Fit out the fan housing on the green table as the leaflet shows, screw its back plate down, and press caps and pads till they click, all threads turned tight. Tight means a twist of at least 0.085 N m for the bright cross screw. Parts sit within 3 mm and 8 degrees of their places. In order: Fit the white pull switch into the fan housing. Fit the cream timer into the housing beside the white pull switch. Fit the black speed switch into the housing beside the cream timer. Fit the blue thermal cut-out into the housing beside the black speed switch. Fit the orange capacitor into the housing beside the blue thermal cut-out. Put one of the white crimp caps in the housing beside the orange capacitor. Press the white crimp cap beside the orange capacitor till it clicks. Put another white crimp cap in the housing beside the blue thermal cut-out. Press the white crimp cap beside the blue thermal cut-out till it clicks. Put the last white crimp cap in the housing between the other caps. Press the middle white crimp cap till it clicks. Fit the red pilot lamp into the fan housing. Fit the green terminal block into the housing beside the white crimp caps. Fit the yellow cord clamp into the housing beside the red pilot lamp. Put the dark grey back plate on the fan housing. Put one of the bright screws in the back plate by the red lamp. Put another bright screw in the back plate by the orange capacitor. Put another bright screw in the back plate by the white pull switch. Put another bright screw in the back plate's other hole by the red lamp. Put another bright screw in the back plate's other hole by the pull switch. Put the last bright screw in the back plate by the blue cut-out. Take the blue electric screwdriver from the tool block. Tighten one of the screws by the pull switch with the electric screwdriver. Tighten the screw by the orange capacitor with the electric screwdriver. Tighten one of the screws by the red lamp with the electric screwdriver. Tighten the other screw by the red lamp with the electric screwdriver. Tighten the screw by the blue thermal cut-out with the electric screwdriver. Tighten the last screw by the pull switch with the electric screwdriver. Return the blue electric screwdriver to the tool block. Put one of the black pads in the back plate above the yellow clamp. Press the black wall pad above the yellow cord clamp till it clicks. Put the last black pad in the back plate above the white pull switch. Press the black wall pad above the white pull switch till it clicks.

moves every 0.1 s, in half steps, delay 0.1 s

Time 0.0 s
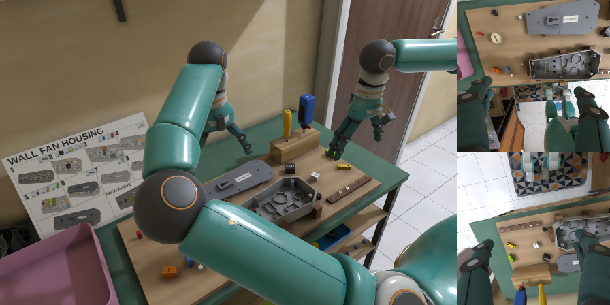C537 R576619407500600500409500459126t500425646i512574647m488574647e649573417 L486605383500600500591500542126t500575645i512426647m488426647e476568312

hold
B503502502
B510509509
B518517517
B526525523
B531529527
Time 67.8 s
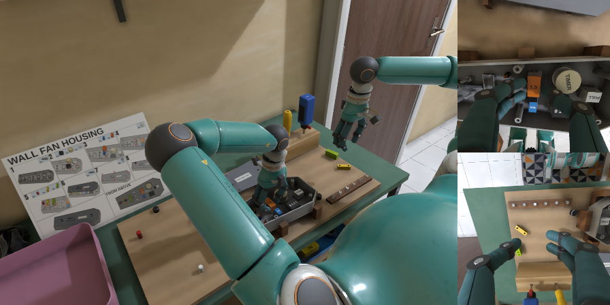C537 R584639438500600500415500447039t500471645i512528647m488528647e657587426 L518662400497600502584501553025t500521646i512479647m488479647e468575354

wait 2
L500494500
L500480500
L500478500
L500488500
hold
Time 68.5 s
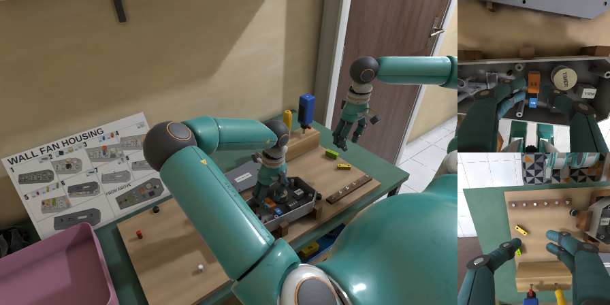C537 R584639438500600500415500447039t500471645i512528647m488528647e657587426 L518659400498600502584501554025t500522646i512479647m488479647e468574353

hold
L495488496t500499500m500501500
L486476486t500495498i500503499m500503499
L464478465t500498500i500503500m500503500
L441486446t500495498i500504499m500504499
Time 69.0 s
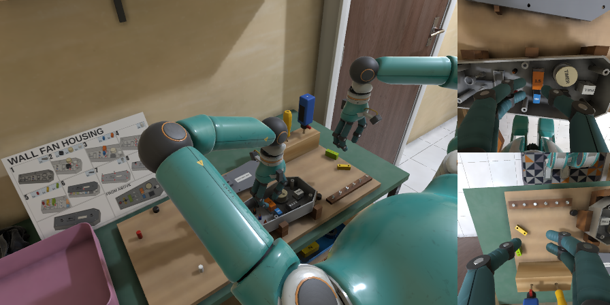C537 R584639439500600500415500447039t500471645i512528647m488528647e657587426 L516656398497600502585501553022t500519645i512480646m488480646e467572350

L428490437497500501500t500491497i500506498m500507498e445492424
L423490433496500500500t500501500i500500501m500500501e448494416
L423492431m500499501e448502410
L425494431497500501500m500497501e452508407
L423500431i500499500e459514405
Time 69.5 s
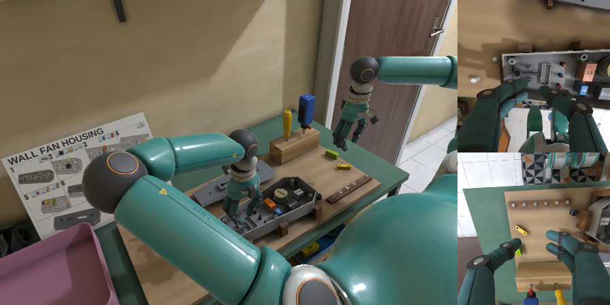C537 R584639438500600500415500447039t500471645i512528647m488528647e657587426 L496653380497600501584502554018t500518645i512482647m488483647e452571329

L423504431497500501500t500501501
L425506431
L425508431497500501500
L430512437
L439518445497500501500
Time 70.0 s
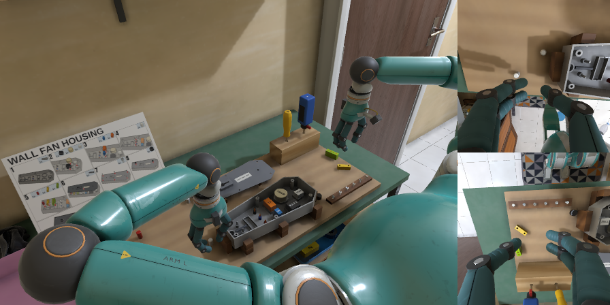C537 R584639438500600500415500447039t500471645i512528647m488528647e657587426 L477654363497600500584503553020t500520646i512482646m488482646e442578300

L465534468
L487548489e498506499
L497548501e497506518
L501538503e496506516
L503524499
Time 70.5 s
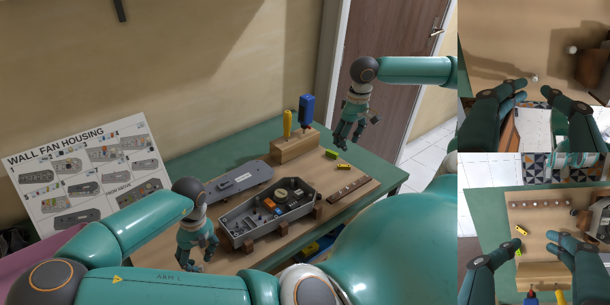C537 R584639439500600500415500447039t500471645i512528647m488528647e657587426 L468665355496600498584504553020t500520646i512482646m488482646e440583291

hold
L500500500
hold
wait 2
L499508502500502500500
L497518501
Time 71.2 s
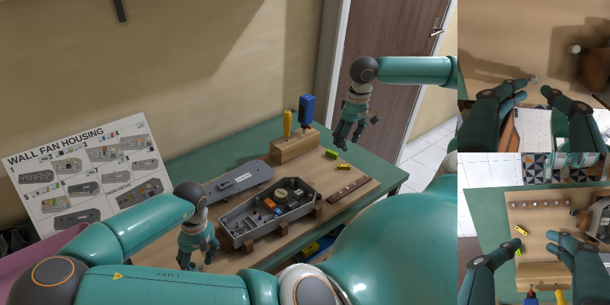C537 R584639438500600500415500447039t500471645i512528647m488528647e657587426 L469667355496600498584504553020t500520646i512482646m488482646e440584292

L497522501
L500520500
L500512500
hold
hold
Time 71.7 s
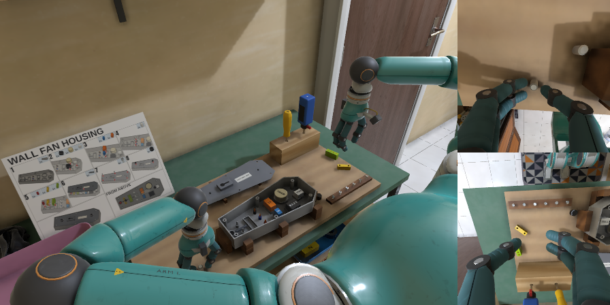C537 R584639438500600500415500447039t500471645i512528647m488528647e657587426 L468671355496600498585504553020t500520646i512482646m488482646e440585294

Lt500495500i500504500m500504500
Li500505500m500505500
Lt500494500
Lt500498500i500502500m500502500
Lt500496498i500503499m500502499
Lt500498500i500502500m500502500
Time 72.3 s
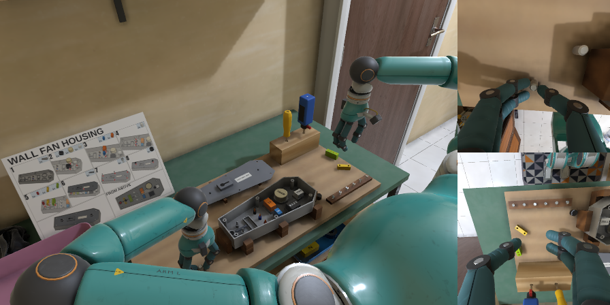C537 R584639438500600500415500447039t500471645i512528647m488528647e657587426 L468672355496600498585504553010t500514646i512486646m488486646e440585294

Lt500497499
Lt500495498i500504499m500504499
Lt500492497i500506498m500505498
Lt500493497i500506497
Lt500494498i500507497m500503499
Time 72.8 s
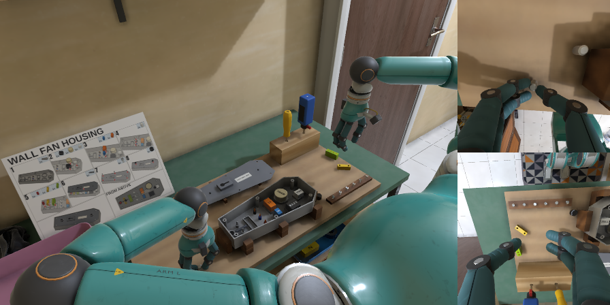C537 R584639438500600500415500447039t500471645i512528647m488528647e657587426 L468672355496600498585504553005t500511644i512487647m488490645e440585294

Li500508497
Lt500496499
L500498500i500507498
L500484500t500497499i500506498m500499500
L503468503
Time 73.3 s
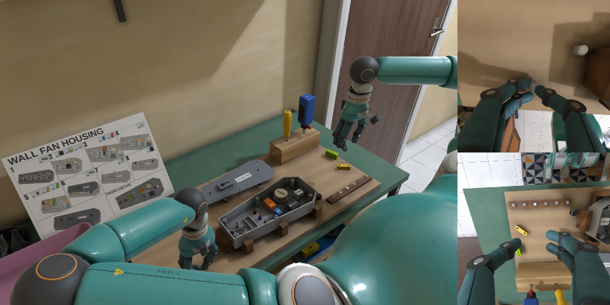C537 R584639438500600500415500447039t500471645i512528647m488528647e657587426 L468672355496600498585504553003t500510645i512487646m488493644e440585294

L517458517t500498499i500504499m500498501
L532454533m500498501
L546448549t500499500
L554448556i500505498e520458572
L557450560
